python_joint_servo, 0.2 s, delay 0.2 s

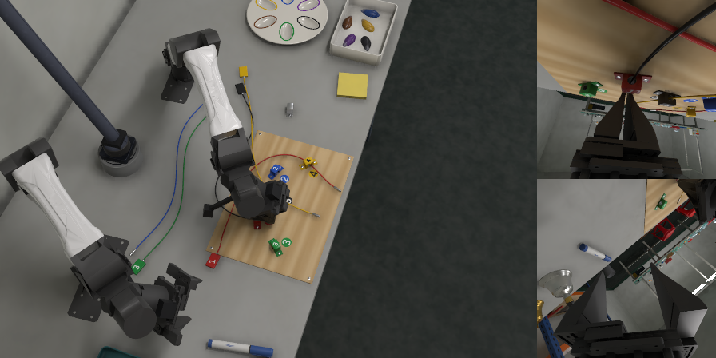R joints -37 -26 133 43 47 -8, 302 -344 132, 71 32 -63, 7 86 51, 75. L joints 55 43 72 46 121 56, 393 -81 18, 59 6 -81, -11 99 0, 4. Camera 578 -748 1340, -14 50 -86, 97 25 -1
right.servo_j([-0.648, -0.461, 2.322, 0.750, 0.822, -0.136])
right.gripper.move(0.075)
left.servo_j([0.967, 0.745, 1.256, 0.802, 2.118, 0.977])
left.gripper.move(0.004)

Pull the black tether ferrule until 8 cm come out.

left.servo_j([0.891, 0.845, 1.071, 0.850, 2.085, 0.908])
left.gripper.move(0.000)
